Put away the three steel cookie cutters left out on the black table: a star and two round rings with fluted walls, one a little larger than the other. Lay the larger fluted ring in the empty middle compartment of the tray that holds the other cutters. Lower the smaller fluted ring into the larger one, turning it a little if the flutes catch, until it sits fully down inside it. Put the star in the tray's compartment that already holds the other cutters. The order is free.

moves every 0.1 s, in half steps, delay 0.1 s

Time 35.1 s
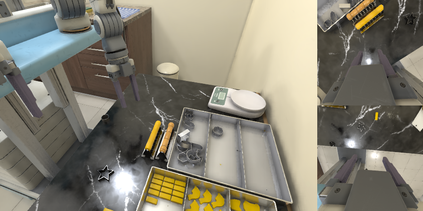C540 R432559303500600500469500405080e395445340 L473592363518596478424499435046e446462398

L372552520500528500500
L397568516500526500500
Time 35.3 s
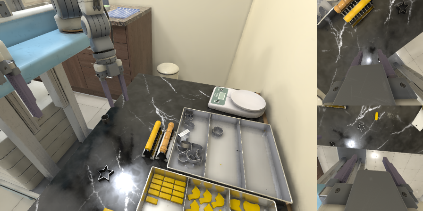C540 R432559303500600500469500405080e395445340 L462594365516596477420499441046e441462396

L423574513500520500500
L451562509500514500500
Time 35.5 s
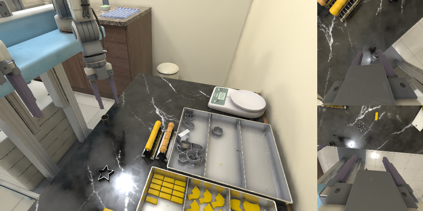C540 R432559303500600500469500405080e395445340 L453599367514596476416500446046e439465391

L473538505
hold
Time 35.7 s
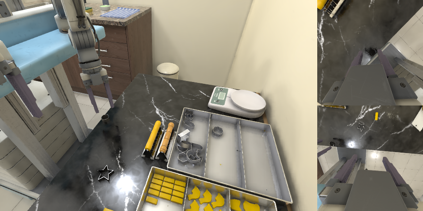C540 R432559303500600500469500405080e395445340 L449604367513596476413500450046e439470385

hold
hold
